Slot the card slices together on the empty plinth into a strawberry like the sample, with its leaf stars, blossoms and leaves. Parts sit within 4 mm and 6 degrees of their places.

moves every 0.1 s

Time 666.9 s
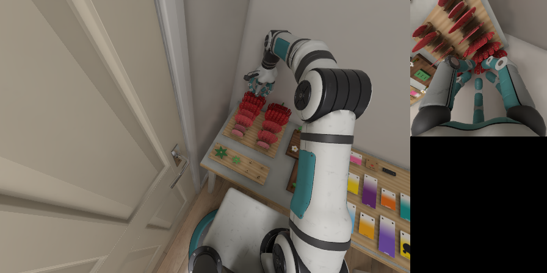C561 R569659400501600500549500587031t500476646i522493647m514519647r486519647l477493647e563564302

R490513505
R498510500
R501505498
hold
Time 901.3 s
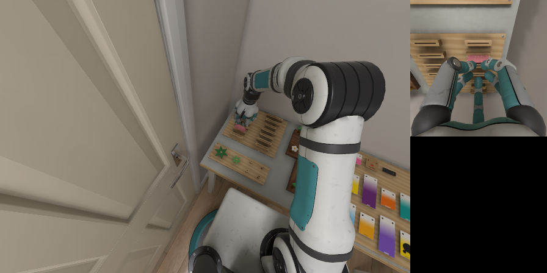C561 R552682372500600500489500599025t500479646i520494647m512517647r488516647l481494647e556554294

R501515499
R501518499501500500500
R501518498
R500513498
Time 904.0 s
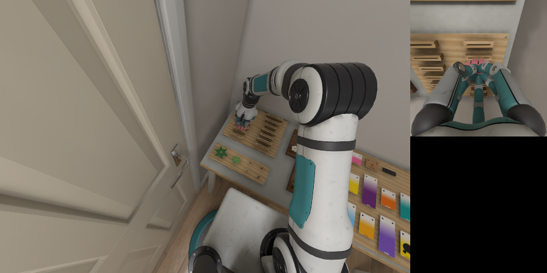C561 R553685372500600501489499599005t500488647i511495647m505507648r494508647l491497647e556555295

R526462495500501499500
R535466494501501499500
R541471492501501499500
R544474492500501499500
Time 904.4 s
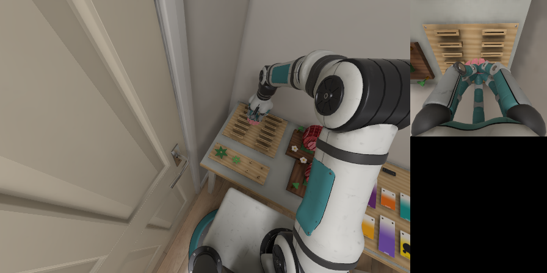C561 R567670370501600502490498599005t500488647i511495646m505507648r494508647l491497647e562547286

R546476492500501499500
R546478492500501499500
R547480491501501499500
R548482491501501498500
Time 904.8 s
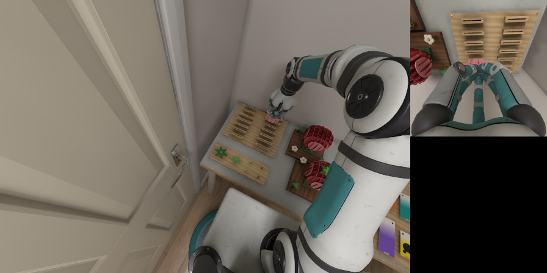C561 R587661367502600503492498600005t500488647i511495646m505507648r494508647l491497647e569543280

R548483491
R548484492500501499500
R549485492501502499500
R549486491
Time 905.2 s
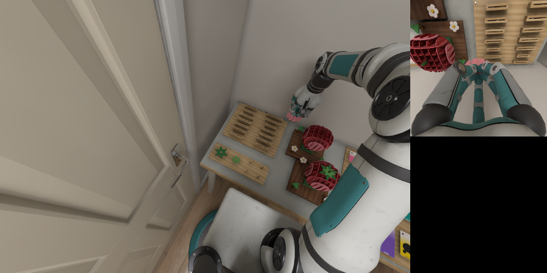C561 R609654363504600503494497600005t500488647i511495646m505507648r494508647l491497647e576542277

R549487491500501498500
R549490491500501498500
R549493492501501499500i489506493
R547496491501501499500
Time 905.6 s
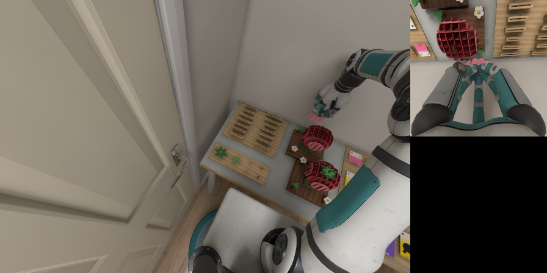C561 R628650360505600504495497600005t500488647i511495646m505507648r494508647l491497647e583544276

R540501492
R529509494
R517512496
R507511498
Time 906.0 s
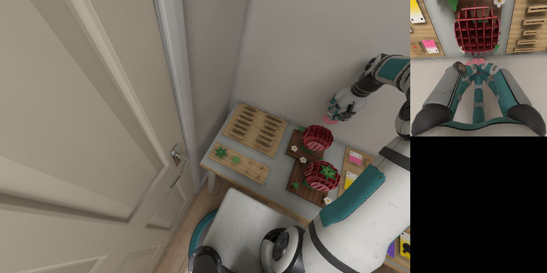C561 R643652358505600504495496600005t500488647i511496646m505507648r494508647l491497647e589548278

R501507499
hold
hold
hold
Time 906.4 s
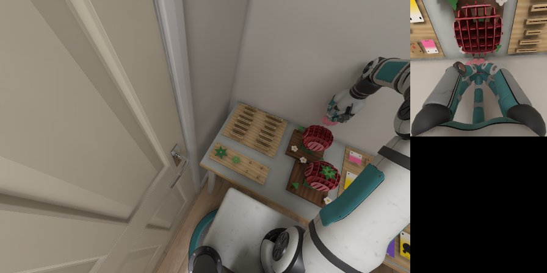C561 R644655358506600504495496600005t500488647i511496646m505507648r494508647l491497647e590548278

R498501503496498499500
R495503506492496498500
R494506506494497497500
R496508503497499497500
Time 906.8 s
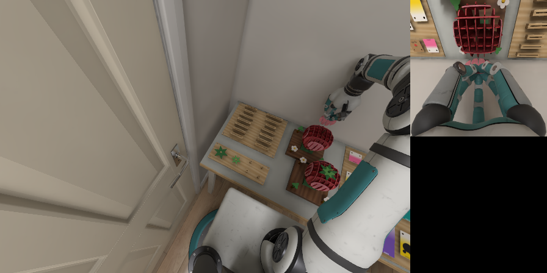C561 R643657360509600497492504600005t500488647i511496646m505507648r494508647l491497647e589551282

R498508499499500498500
R500508498
R501507498i490507494
R501507498
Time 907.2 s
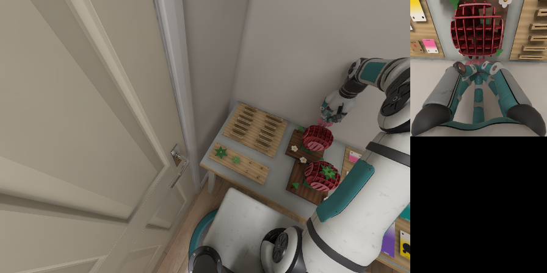C561 R642661360510599496492505600005t500488647i511496646m505507648r494508648l491497647e590552284

R501508498
R501508498
R501506498
hold
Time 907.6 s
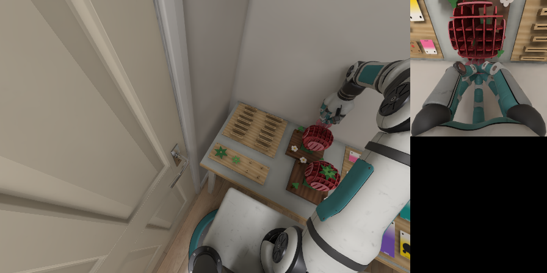C561 R643663360510599496492505600005t500488647i511496646m505508648r494508648l491498647e590553285

hold
hold
R500502499498500498500
R500504500496501496500
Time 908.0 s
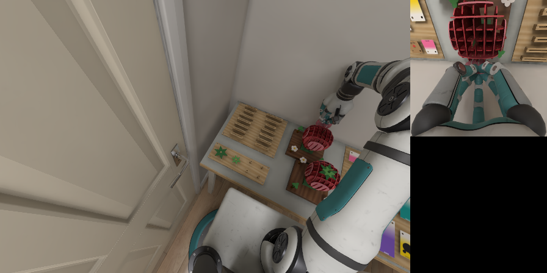C560 R643664360512599494492507599005t500488647i511496646m505508648r494508648l491498647e590554285

R500505500
R501505499
R502506496502500503500
R504507495504500507500
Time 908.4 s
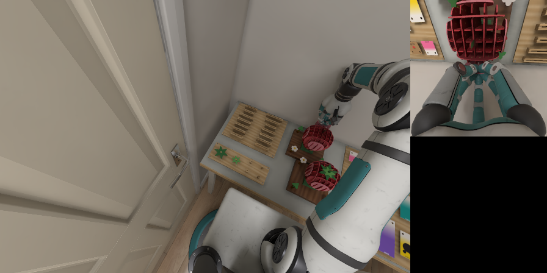C561 R643666360512599493493508599004t500488646i511496646m505508648r494508648l491498647e591555286

R506508495505500508500
R506509496505500508500
R504506496503500505500
R502502498501500502500
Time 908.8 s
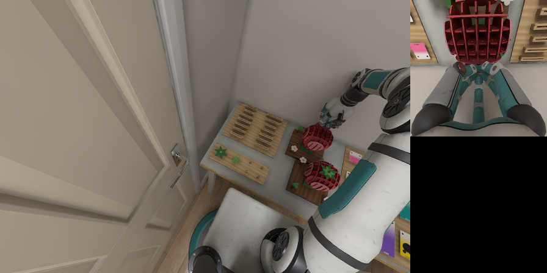C560 R645669359501600499492501600005t500488647i511496646m505508648r494508648l491498647e594556285

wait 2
Rt500507496i492505495m494491493r506491493l510503493
Rt500502499i497502499m498497498r502497498l504501498
Rt500499500i501500500m500501500r500501500l499500500
hold
Rt500499500m501500500r500500499
Ri501500499m501500499r500500499l500499499
R500500499t500497499i503500499m502502499r499501499l498499499
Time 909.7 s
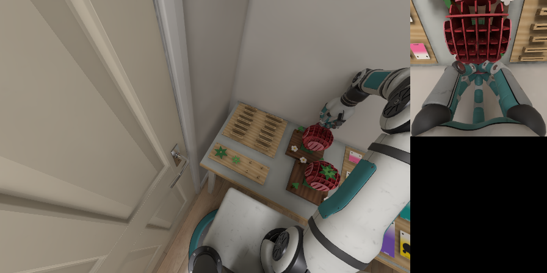C561 R645669359501600499492501600010t500486647i513495647m506510648r493511648l489497648e595556285

Rt500493499i507499500m504505499r496505499l493497499
Rt500492499i508499500m505506499l492497499
Rt500493500i509499501l494498500
R500498499i507499501m502502500r499502500l497499500
